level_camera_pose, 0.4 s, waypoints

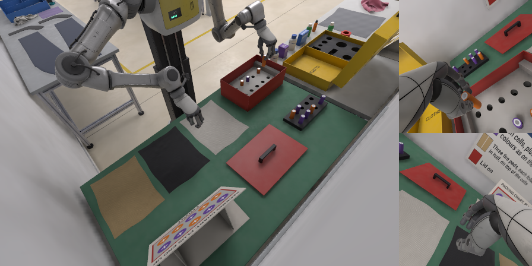R -103 724 624, 0 100 0, 66 0 -75, 30, tips 15 27 134, 26 73 135, 6 74 135, -11 43 71. L 286 696 1039, 1 100 0, -66 1 75, 12, tips 16 -38 134, 26 -66 135, 6 -65 134, -11 -47 60. Base. Camera 1727, -9 79 61, 99 11 0
R474681406500600500566500425030t500500500i500500500m500500500r500500500 L572674510501600500434501575012t500500500i500500500m500500500r500500500 B500500500

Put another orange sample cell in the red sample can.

R474681406500600500566500424030t499500500 L565679516500600500434500576000t499479492i497514495m500507497r500501500
